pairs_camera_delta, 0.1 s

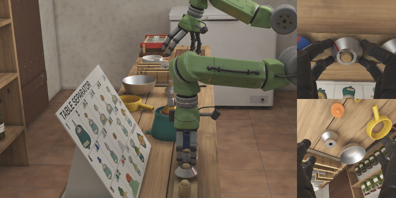R 125 -182 1770, -30 87 39, -80 -1 -60, 126, tips 18 -71 146, 18 71 147, -18 71 147, -18 -71 147. L 108 158 1293, 3 95 32, -11 32 -94, 46, tips 19 31 146, 18 -30 146, -18 -31 146, -18 31 146. Base. Camera 594, -3 -95 -32

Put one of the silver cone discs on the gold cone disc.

R: position x=+0 y=+0 z=+0 grip=-1 thumb thumb_x=+0 thumb_y=+1 thumb_z=+1 index index_x=+0 index_y=+0 index_z=+0 middle middle_x=+0 middle_y=+0 middle_z=+0 ring ring_x=+0 ring_y=-1 ring_z=+0 | L: position x=+0 y=-5 z=-2 grip=-15 thumb thumb_x=+0 thumb_y=-2 thumb_z=+0 index index_x=+0 index_y=+3 index_z=-1 middle middle_x=+0 middle_y=+3 middle_z=-1 ring ring_x=+0 ring_y=-4 ring_z=-1 | base forward=+0 left=+0 turn_left=+0.0
